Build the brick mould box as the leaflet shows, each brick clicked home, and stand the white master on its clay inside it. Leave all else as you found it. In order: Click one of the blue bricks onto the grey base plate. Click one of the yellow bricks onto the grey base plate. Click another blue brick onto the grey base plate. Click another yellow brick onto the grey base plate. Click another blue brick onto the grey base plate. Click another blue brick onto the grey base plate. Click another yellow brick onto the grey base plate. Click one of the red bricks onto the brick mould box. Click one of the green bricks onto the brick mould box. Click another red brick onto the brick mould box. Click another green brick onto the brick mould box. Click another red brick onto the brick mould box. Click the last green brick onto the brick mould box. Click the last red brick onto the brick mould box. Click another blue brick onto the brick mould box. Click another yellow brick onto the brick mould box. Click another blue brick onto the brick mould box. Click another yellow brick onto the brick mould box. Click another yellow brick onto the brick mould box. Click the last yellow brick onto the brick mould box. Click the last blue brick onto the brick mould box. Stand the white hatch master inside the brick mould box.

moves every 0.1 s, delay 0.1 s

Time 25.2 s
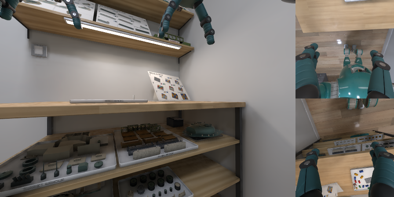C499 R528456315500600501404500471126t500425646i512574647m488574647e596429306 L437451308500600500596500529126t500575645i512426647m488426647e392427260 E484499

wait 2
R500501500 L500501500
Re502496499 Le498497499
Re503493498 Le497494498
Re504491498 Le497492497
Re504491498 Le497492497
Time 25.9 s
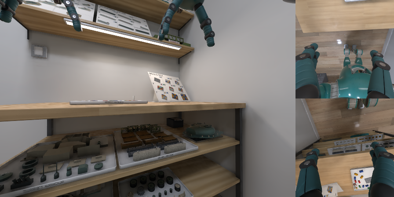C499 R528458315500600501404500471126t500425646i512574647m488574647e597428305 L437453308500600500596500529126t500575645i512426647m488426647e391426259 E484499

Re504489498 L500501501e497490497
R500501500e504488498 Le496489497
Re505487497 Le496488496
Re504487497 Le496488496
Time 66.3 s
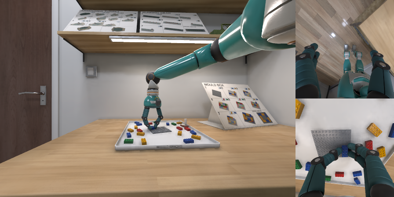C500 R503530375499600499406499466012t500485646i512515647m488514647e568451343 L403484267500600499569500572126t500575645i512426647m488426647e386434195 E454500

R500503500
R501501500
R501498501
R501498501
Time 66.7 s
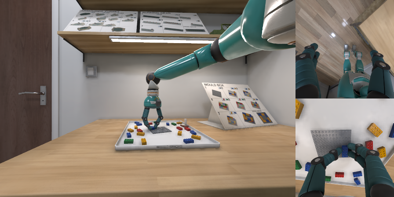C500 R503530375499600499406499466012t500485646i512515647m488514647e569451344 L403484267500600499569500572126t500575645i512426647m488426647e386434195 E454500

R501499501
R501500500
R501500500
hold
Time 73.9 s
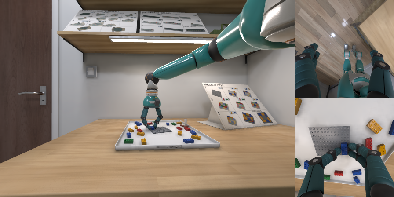C500 R502530377499600499406499466015t500483645i512516647m488515647e567450344 L403484267500600499569500572126t500575645i512426647m488426647e386434195 E454500

Rt500499500i500495500m500495500
Rt500502499i500498499m500498499
Rt500506498i500496498m500496498
Rt500508497
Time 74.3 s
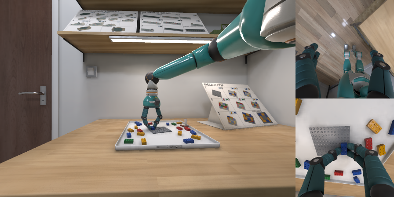C500 R502530377499600499406499466012t500484646i512513647m488513647e567450344 L403484267500600499569500572126t500575645i512426647m488426647e386434195 E454500

Rt500508497i500496498m500496498
Ri500495498m500495498
hold
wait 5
R500499500
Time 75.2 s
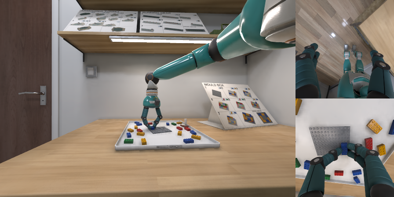C500 R502530377499600499406499466011t500485645i512513646m488513646e567450344 L403484267500600499569500572126t500575645i512426647m488426647e386434195 E454500

R500498500
hold
hold
hold
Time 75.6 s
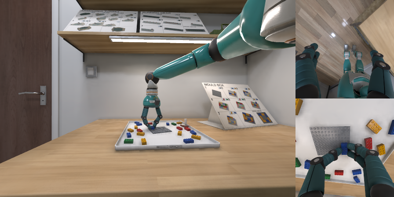C500 R502529377499600499406499466011t500485645i512513646m488513646e567450344 L403484267500600499569500572126t500575645i512426647m488426647e386434195 E454500

R501500501500501500500t500505499i500496499m500496499
R501500502500502500500
Rt500504499i500497499
R500501501m500497499
R500503500
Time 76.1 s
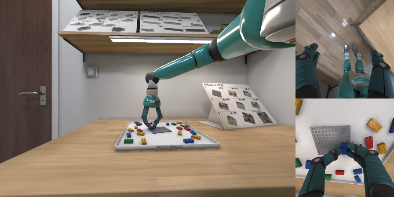C500 R502529377499600499405499468012t500485646i512514647m488513647e567450344 L403484267500600499569500572126t500575645i512426647m488426647e386434195 E454500

R500503500
R500501500
R501499500i500497499
R500498500
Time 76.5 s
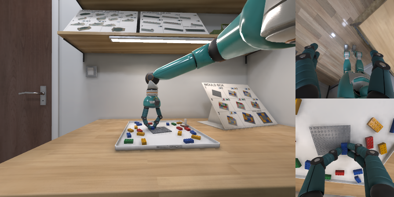C500 R502530377499600499405499468012t500485646i512514647m488513647e567450344 L403484267500600500569500572126t500575645i512426647m488426647e386434195 E454500

R499499499
R499502499
R500504500
R500502500
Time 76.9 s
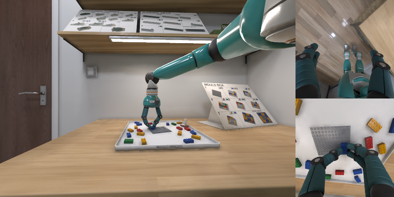C500 R502529377499600500405499468009t500487645i512512646m488512646e567450344 L403483267500600500569500572126t500575645i512426647m488426647e386434195 E454500

R500500500
R499500500
R498501500
hold
hold
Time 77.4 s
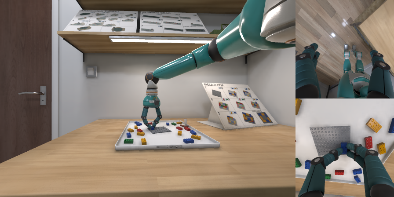C500 R502529377499600499405499468009t500487645i512512646m488512646e566450344 L403484267500600499569500572126t500575645i512426647m488426647e386434195 E454500

hold
Rt500501500i500499500m500499500
Rt500499500i500499500m500499500
Rt500498500i500502500m500502500
Rt500497500i500503500m500503500
Rt500496500i500505500m500505500
R500500500
hold
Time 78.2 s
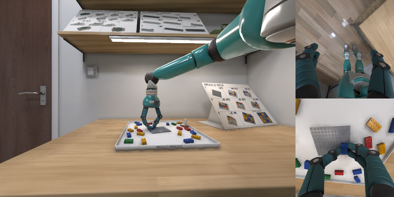C500 R502529377499600499405499468017t500482645i512516646m488516646e566450344 L403484267500600499569500572126t500575645i512426647m488426647e386434195 E454500

Rt500499500m500502500
R500497500500499500500t500499500i500501500
R501491500500498501500
R502489502499495503500m500501500
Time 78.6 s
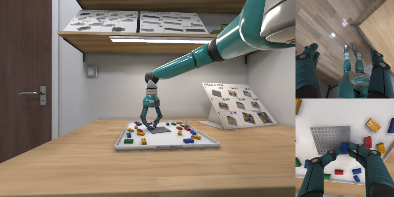C500 R502528377498600499406498467020t500481645i512518646m488518646e567450344 L403484267500600499569500572126t500575645i512426647m488426647e386434195 E454500

R504492503497491506500
R504496503497491506500t500499500
R502499502499495503500
hold
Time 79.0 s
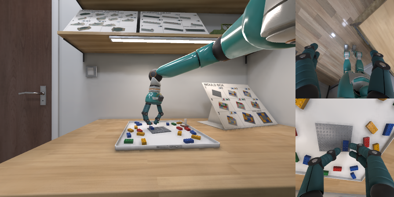C500 R503525378492600496410491457021t500481645i512518646m488518646e570450343 L403483267500600499569500572126t500575645i512426647m488426647e386434195 E454500

hold
hold
R504502503497490506500
R507503505494481511500t500507498i500495499m500495499
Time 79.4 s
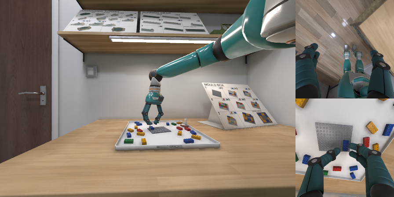C500 R503526378489599493413487452021t500480645i512518646m488518646e571451342 L403484267500600500569500572126t500575645i512426647m488426647e386434195 E454500

R506503505494486507500t500503500i500497500m500497500
R501504502495495501500t500505499i500496499m500495499
R498512500494499496500t500513495i500489496m500489496
R498519500493500494500t500501500i500499500m500499500
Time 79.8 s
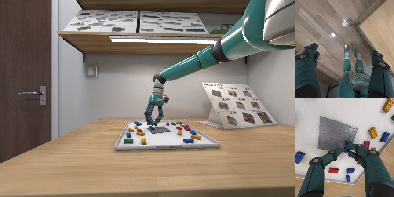C500 R504528379486598483421479443009t500487644i512513645m488513645e569452344 L403483267500600500569500572126t500575645i512426647m488426647e386434195 E454500

R499516500498500498500t500506498i500495499m500495499
R503516501504501502500i500498500
R505516500511501506500t500505498i500498500m500498501
R506512500515500508500m500498502
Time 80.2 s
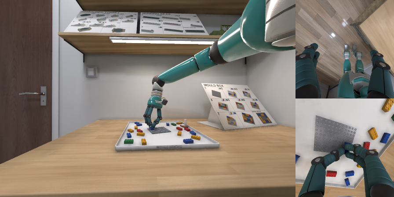C499 R503530379482598488422478442000t500493642i512508642m488508642e572452343 L403484267500600500569500572126t500575645i512426647m488426647e386434196 E454500

R506497502508500504500t500492503i500508505m500507505
R505483504499500496500t500491504i500508507m500509505
R493478502500501488500m500507503e481492507
R487485498505501483500i500502501m500502501
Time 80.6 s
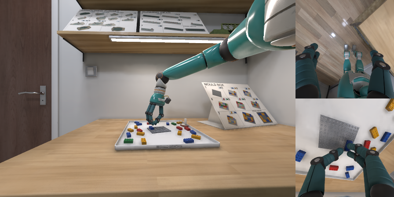C500 R504524379486599493421484441013t500486645i512516648m488515647e573450341 L403483267500600499570501572126t500575645i512426647m488426647e386434195 E454500

R489493498505500487500i500499499m500499499
hold
Ri500499499
hold
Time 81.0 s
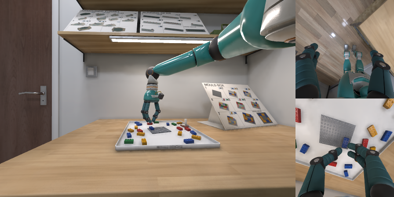C500 R502523379497600498420496440012t500485645i512515647m488514646e567449344 L403484267500600499570500572126t500575645i512426647m488426647e387434195 E454500

R500500499t500495500i500504500m500504500
R502501498500502500500
R506501497500506500500m500504500
R515502492500515500500t500499500
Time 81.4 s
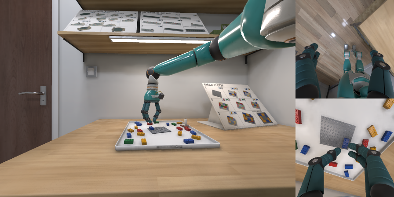C500 R503523378497600498417496444020t500481645i512518647m488517646e569449343 L403484267500600499569500572126t500575645i512426647m488426647e386434195 E454500

R524502487500523499500
R532503483500530499500
R537504481500535499500
R539505480500537499500
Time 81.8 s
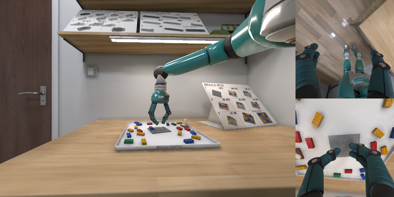C500 R516524371497600500401497483021t500481645i512519647m488518646e582450336 L403484267500600500569500572126t500575645i512426647m488426647e386434195 E454500

R538504480500537499500
R533504482500533499500e530506477
R527503485499527499500
R518502490499518499500
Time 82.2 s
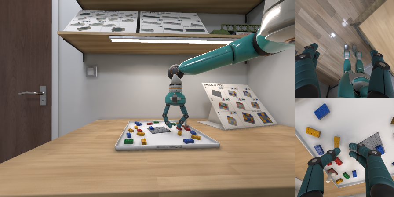C500 R531526364498600501405498532021t500481645i512519647m488518646e595452326 L403484267500600499569500572126t500575645i512426647m488426647e386434195 E454500

R509501495500509499500
R504501499500504499500
hold
hold
